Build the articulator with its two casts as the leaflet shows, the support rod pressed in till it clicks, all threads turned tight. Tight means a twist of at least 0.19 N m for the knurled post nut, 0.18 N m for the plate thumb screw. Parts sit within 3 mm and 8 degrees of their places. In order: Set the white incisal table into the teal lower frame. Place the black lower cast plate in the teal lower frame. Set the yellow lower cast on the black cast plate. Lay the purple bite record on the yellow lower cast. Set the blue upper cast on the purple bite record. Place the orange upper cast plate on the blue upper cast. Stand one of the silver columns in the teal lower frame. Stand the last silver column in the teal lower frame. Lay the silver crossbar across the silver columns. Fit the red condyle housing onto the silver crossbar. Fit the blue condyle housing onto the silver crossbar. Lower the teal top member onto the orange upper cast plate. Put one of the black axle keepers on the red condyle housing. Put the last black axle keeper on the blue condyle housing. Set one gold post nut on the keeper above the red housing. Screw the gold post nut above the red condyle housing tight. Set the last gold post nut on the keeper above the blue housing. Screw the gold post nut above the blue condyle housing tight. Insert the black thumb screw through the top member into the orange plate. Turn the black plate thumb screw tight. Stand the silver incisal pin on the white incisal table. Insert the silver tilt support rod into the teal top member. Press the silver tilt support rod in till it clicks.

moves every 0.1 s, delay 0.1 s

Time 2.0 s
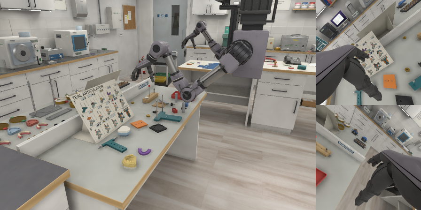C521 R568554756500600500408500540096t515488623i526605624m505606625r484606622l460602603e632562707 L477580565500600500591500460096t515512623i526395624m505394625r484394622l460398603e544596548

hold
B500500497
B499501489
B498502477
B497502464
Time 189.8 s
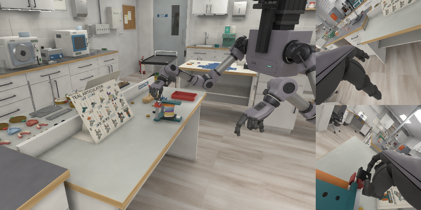C521 R495620582487597482453478415011t515527609i522562610m505545563r488543556l472540550e587600626 L596605449500600500598500519096t515510624i526397625m505396625r489460566l473463559e690599463

R499501498517500491500
R499502498518500490500
R500501499513500493500
R500500500506500497500
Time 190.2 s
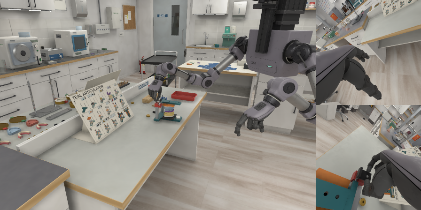C521 R495621582499600503452502412011t515527609i522561610m505545563r488543556l472540550e581594615 L596605449500600500598500519096t515510624i526397625m505396625r489460566l473463559e690599463

hold
hold
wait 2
R501500500
hold
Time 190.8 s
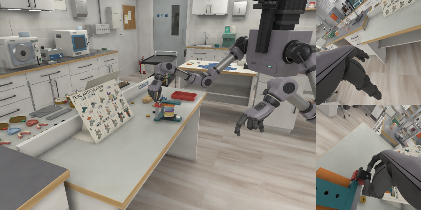C521 R495621582499600504452503412011t515527609i522561610m505545563r488543556l472540550e581594614 L596605449500600500598500519096t515510624i526397625m505396625r489460566l473463559e690599463

hold
hold
R500504500502500499500
R500507500503499499500
R501509500503498499500
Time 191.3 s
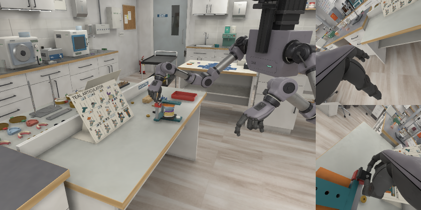C521 R495622582500600507452506412011t515527609i522561610m505545563r488543556l472540550e581593613 L596605449500600500598500519096t515510624i526397625m505396625r489460566l473463559e690599463

R500509500503498499500
R500506500
hold
hold
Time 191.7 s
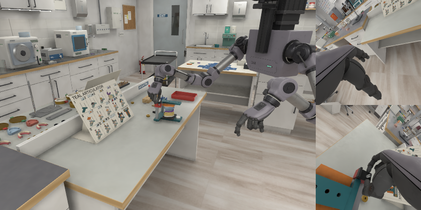C521 R495625582501600509454509412011t515527609i522562610m505545563r488543556l472540550e581593612 L596605449500600500598500519096t515510624i526397625m505396625r489460566l473463559e690599463

Rt502506498i500495498
Rt501502499i500498499
Rt500499500i500501500
hold
Rt500498500i500501500
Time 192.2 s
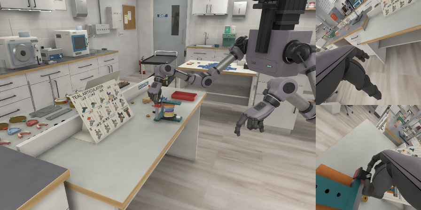C521 R495625582501600509454509412012t515526609i522562610m505545563r488543556l472540550e581593612 L596605449500600500598500519096t515510624i526397625m505396625r489460566l473463559e690599463

R500498500t500498500i500501500
R500487500t500496500i500503500
R500476504t500494500i501508500m500499503r500499503l500499502
R498476523499503500500t500492500i501511500m500499506r500499505l501498505
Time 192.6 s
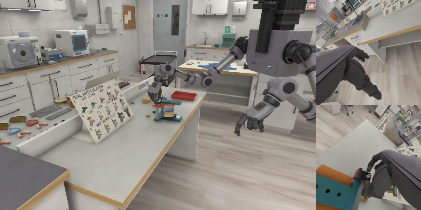C521 R495621582501600509454508412016t515523609i522565610m505545563r488543556l472540550e580592613 L596605449500600500598500519096t515510624i526397625m505396625r489460566l473463559e690599463

R496484545497507500500t500491502i501512500r500499505l501498506
R494494567495510501500t500493503i501509502m500500506r500499506l500498505
R493503577494511501500t500497501m500500506r500499505l500499504
R495521565495510501500i500502501r500499504l500500503
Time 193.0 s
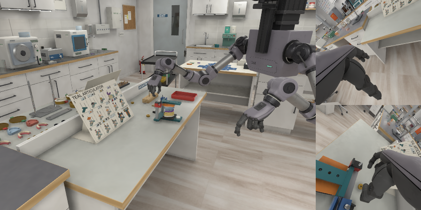C521 R493616603500600504445504417032t515514611i524578611m505544570r489541562l473538557e580593634 L596605449499600500598500519096t515510624i526397625m505396625r489460566l473463559e690599462

R497536545497507501500
R499542523498504500500r500499501
R500538509
R500535502r500500501
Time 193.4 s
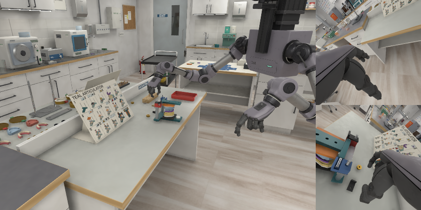C521 R492630620500600500437500422032t515514610i524579612m505544574r489540565l473538559e584595644 L596605449500600500598500519096t515510624i526397625m505396625r489460566l473463559e690599463

R500534500
R500533500
R500531499
R500530500
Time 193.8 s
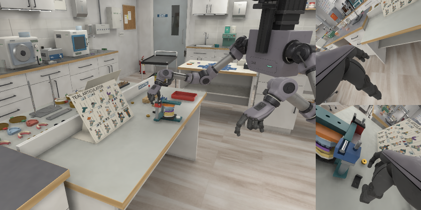C521 R492644620500600500437500422032t515514610i524579612m505544574r489540566l473538559e585596641 L596605449500600500598500519096t515510624i526397625m505396625r489460566l473463559e690599463

R500525500
R500515500
R500505500
hold
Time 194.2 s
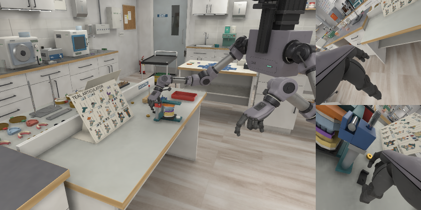C521 R492652620500600500437500422032t515514610i524579612m505544574r489540566l473538559e585597639 L596605449500600500598500519096t515510624i526397625m505396625r489460566l473463559e690599463

R500500500
R500501500
R500508499
R499514499
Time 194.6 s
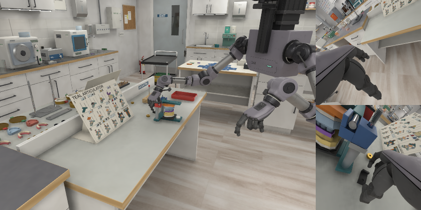C521 R492655620500600500437500422032t515514610i524579612m505544574r489540566l473538559e585597639 L596605449500600500598500519096t515510624i526397625m505396625r489460566l473463559e690599463

R499516499
R499513500
R500508500
hold
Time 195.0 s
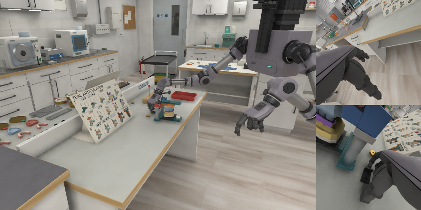C521 R491659620500600500437500422032t515514610i524578611m505544574r489540566l473538559e584596637 L596605449500600500598500519096t515510624i526397625m505396625r489460566l473463559e690599463

hold
Rt500504498i500497498
Rt500505498i499495498
Rt500505499
Rt500504500i499495500
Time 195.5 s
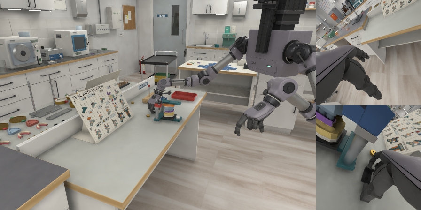C521 R492659620500600500437500422025t515518608i523574609m505544574r489540566l473538559e584596637 L596605449500600500598500519096t515510624i526397625m505396625r489460566l473463559e690599463

Rt500505500i499495500
Ri500498500
Rt501502499
Rt501504499i500496499m500500498r500500497l500500498
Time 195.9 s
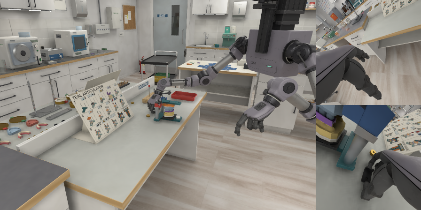C521 R492659620500600500437500422023t515520608i523573610m505544574r489540566l473538559e584596637 L596605449500600500598500519096t515510624i526397625m505396625r489460566l473463559e690599463

Rt501506498i500493497m500500497
Rm500500497r500500497l500500497
Rt500507499i499493498m500500497r500500497
Rt501507499m500500497r500500497l500500498
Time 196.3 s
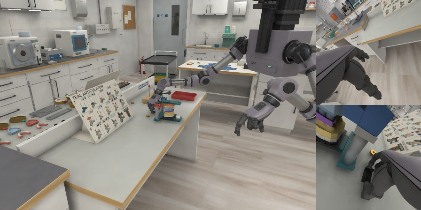C521 R492659620500600500437500422022t515521608i523571609m505544570r489540563l473538556e584596637 L596605449500600500598500519096t515510624i526397625m505396625r489460566l473463559e690599463

Rm500500497l500500498
Rm500500497r500500497l500500498
hold
R501496500m500500497r500501497l500501498
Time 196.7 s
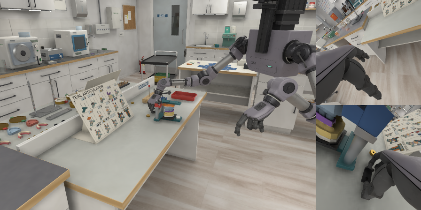C521 R492659620500600500437500422022t515521608i523571609m505544567r489540559l473538554e584596637 L596605449500600500598500519096t515510624i526397625m505396625r489460566l473463559e690599463

R501488500
R500476500
R499465500m500501498r500501499l500501498
R499458500
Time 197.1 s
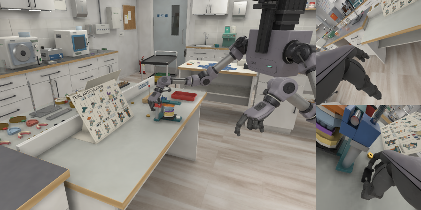C521 R492650620500600500437500422022t515521609i523571609m505544564r488541557l473539552e585597639 L596605449500600500598500519096t515510624i526397625m505396625r489460566l473463559e690599463

R500459500
R500464500m500500499r500501499l500501499
R500473500
R500483500
